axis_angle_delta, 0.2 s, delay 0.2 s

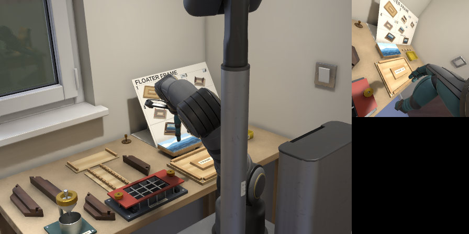R 381 -88 205, 0 0 -100, 33 -94 0, 60, tips 13 3 104, 17 75 105, 4 75 105. Base. Camera -564 708 749, 72 -58 -36, -64 -77 -4

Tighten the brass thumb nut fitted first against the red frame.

done
